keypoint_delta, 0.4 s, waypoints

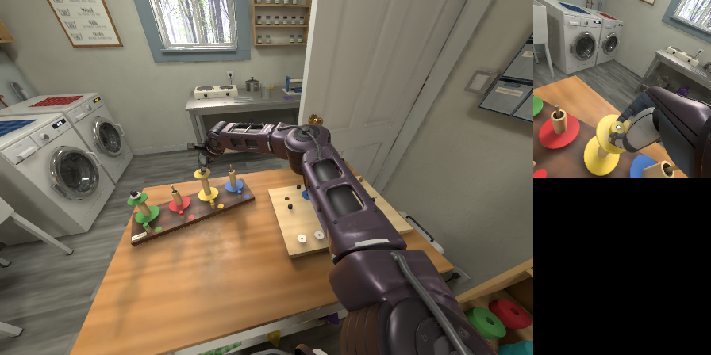R -239 391 520, -31 94 -16, -47 0 88, 9, tips 12 24 104, 13 52 106, 6 38 53, -8 36 47, -18 35 43. Base. Head -32 39. Camera 550, 0 64 77, 100 0 0

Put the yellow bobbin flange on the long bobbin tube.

R500509500496500507504501492t501506498i501495498m500499502r500499502l501499502 B500500500 E500500
